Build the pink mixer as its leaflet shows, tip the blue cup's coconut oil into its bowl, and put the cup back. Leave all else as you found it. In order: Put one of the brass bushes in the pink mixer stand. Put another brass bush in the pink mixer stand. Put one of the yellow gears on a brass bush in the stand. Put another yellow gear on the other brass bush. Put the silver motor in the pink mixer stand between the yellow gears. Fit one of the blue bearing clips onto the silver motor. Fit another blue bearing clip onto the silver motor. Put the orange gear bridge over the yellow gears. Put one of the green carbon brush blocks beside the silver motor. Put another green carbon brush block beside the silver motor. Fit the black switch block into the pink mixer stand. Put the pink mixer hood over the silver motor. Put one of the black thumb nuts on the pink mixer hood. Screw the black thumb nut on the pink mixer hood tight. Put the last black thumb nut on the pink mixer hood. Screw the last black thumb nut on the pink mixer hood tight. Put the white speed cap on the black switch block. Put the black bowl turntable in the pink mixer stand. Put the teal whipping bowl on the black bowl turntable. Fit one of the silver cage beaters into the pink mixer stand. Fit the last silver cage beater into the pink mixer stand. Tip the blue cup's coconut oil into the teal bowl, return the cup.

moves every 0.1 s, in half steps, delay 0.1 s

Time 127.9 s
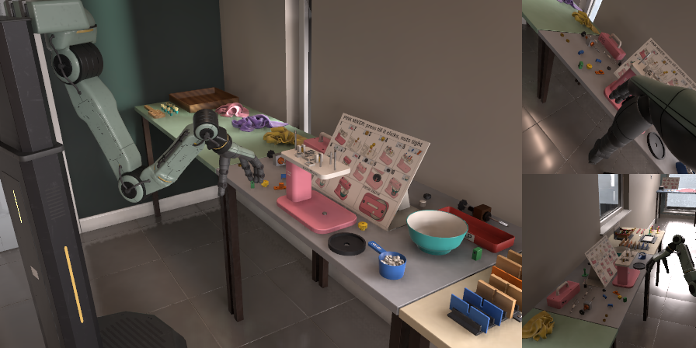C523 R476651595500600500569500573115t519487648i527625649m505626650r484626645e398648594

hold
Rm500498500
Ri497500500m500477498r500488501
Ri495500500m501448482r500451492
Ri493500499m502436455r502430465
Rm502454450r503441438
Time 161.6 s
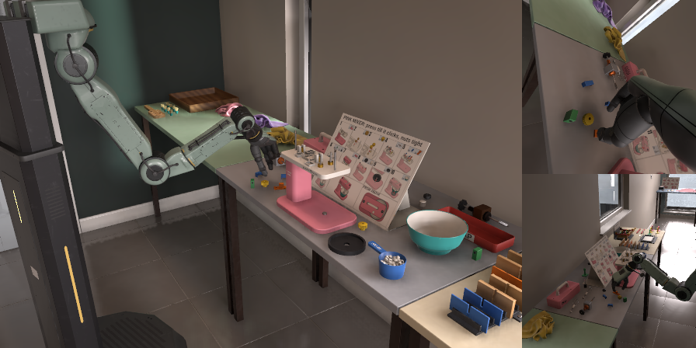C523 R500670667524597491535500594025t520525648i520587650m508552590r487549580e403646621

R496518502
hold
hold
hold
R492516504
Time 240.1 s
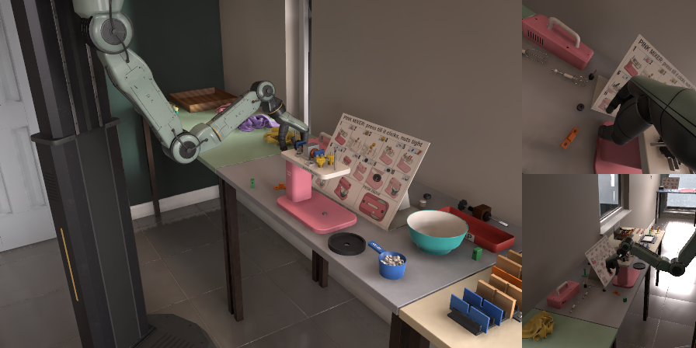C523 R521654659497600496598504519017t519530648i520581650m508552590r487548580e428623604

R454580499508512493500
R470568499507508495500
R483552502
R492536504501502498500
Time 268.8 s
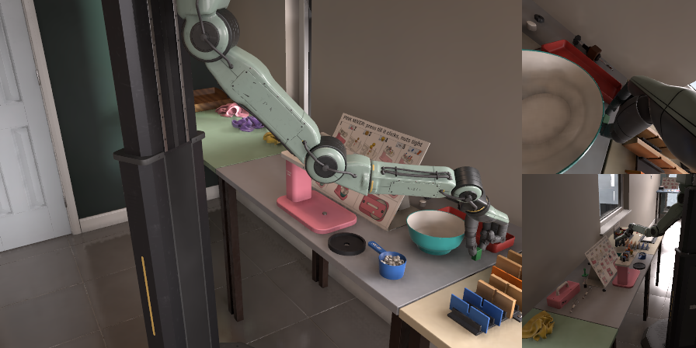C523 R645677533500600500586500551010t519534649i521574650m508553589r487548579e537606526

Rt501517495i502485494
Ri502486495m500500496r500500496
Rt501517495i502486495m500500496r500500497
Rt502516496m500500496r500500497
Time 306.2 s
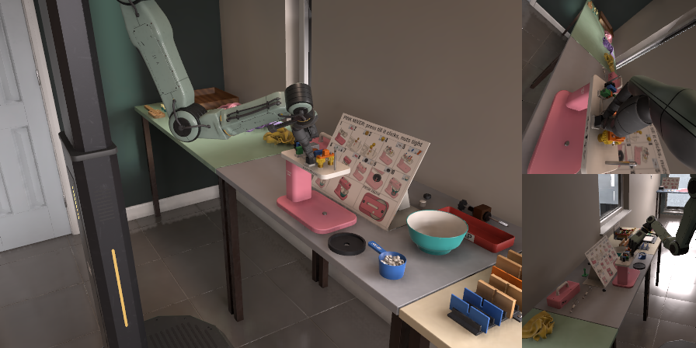C523 R533628600531594514490489599000t518546649i522566650m508554576r487552568e444597588

Rt500499500
Ri500501500
Rt500499500i500501499
Rt500499500i500502499
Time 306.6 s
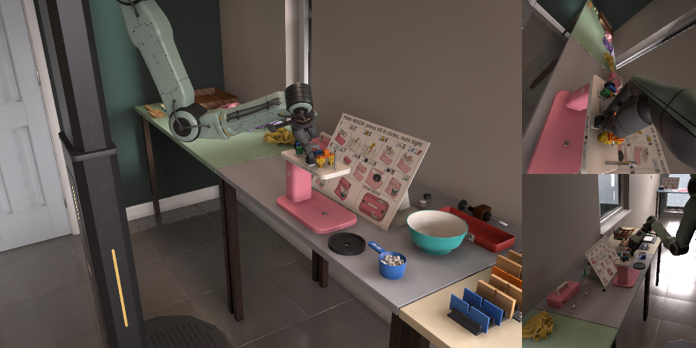C523 R533628600531594514490489599000t518544649i522567651m508554576r487552568e444597588

Rt500495500i499506499m500500501r500499501
Rt501493500i499507500m500498505r500498506
Ri499505500m500496507r500497508
Rt501498500m500500506r500498508
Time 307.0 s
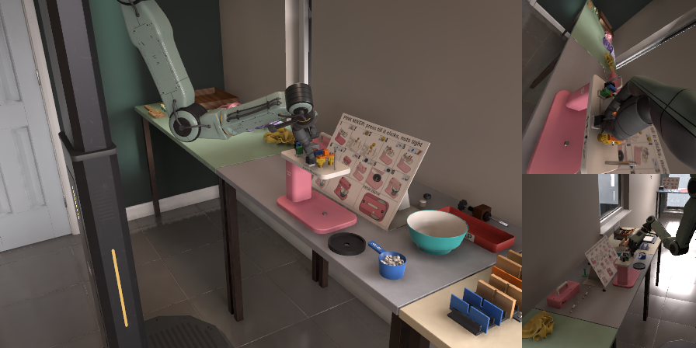C523 R534628600531594514490489599006t519538649i521573650m508552581r487549573e444597588

Rt501501500m500500504r500499506
Rm500500503
Rm500500503
Rm500500503r500500501
Rm500500503
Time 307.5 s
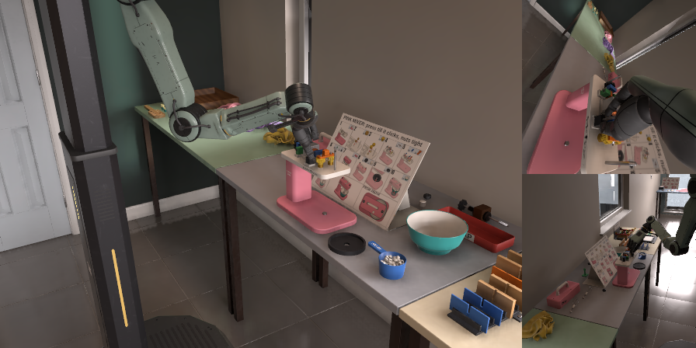C523 R534628600531594514490489599005t519539649i521574650m508552586r487548579e444597588

R500490500m500500503
R502474501499502502500m499501503
R502460501
R502452501
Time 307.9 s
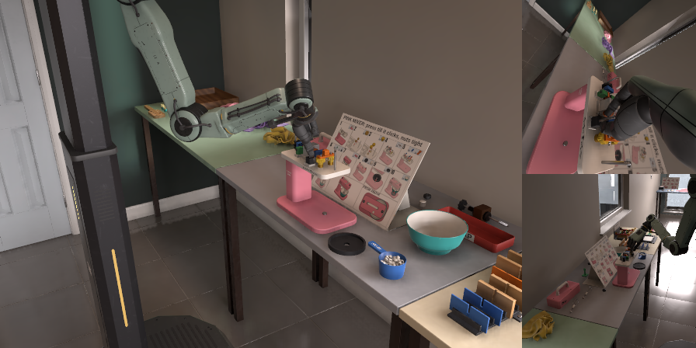C523 R534623600531594513491489599005t520539649i521574650m508552589r487548580e446597588

R502458501501502498500
R503468505503506492500
R507480508504514485500
R508490509506522479500
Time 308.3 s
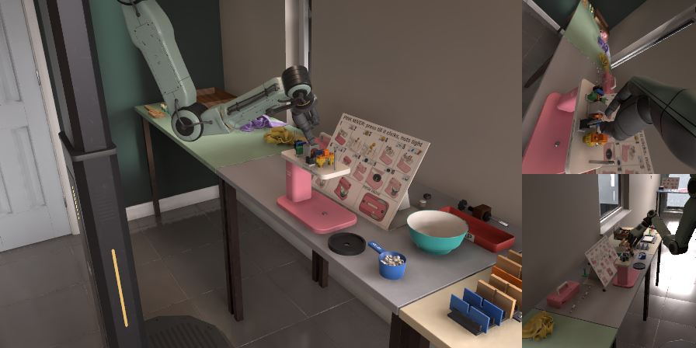C523 R535615601537592512496488599005t520539649i521574650m507553590r487548580e444597588

R509490507506520479500
R513480503504510488500
R517472498501500498500
R518466494499492507500
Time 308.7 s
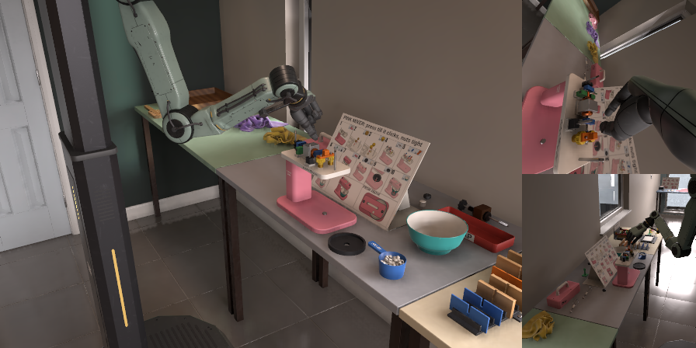C523 R538611602546588512504485599005t520539649i521574650m507553590r487548580e441598589

R515464494498488512500
R511464493497488510500
R505474497498492506500
R501488498
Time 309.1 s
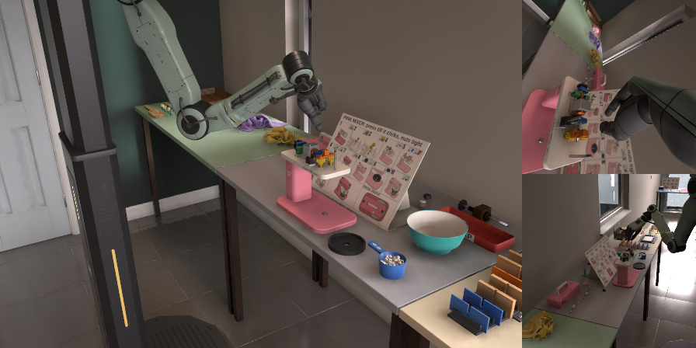C523 R540604601539591514497487599005t520539649i521574650m507553590r487548580e451594586

hold
hold
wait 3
Rt500494501i500509502m500500506
Rt499477503i502526503m499504525
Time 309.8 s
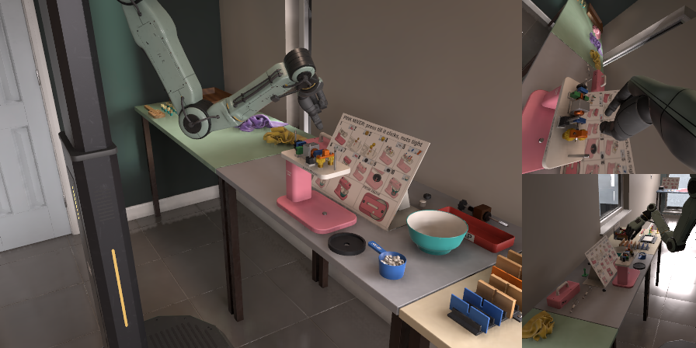C523 R540604601539591514496487599006t520539649i521574650m507552590r487548580e452594586

Rt500461502i505537502m499531551
Rt500458498i507536498m500560552
Rt501470496i507526496m502567531
Ri505514496m502538507
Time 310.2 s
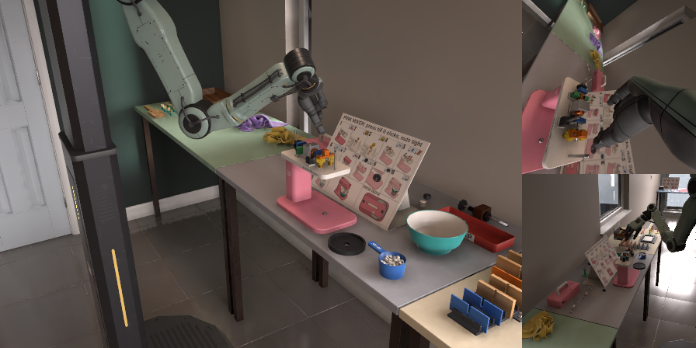C523 R540604601539591514496487599089t519497650i527615652m507595648r487548580e452594586

Ri503507498m501519499
hold
Rm500505500
hold
